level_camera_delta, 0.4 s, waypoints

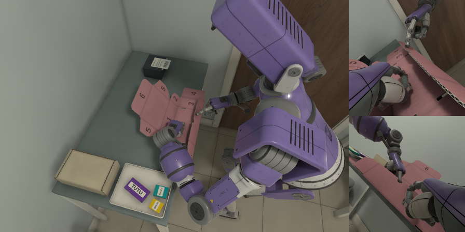R 164 922 633, -53 84 -9, -83 -54 -15, 0, tips 33 78 94, 29 117 118, 5 40 64, -10 38 59. L 9 937 521, 3 99 10, -30 10 -95, 0, tips 33 -78 95, 29 -112 121, 6 -40 64, -10 -37 58. Base. Camera 1670, 0 83 56, 100 1 0

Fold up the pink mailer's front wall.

R550500490499500505500t500500500i498496502m500500500r500500501 L500512493493500503500t500500500i498534506m500500500r500500500 B500500500
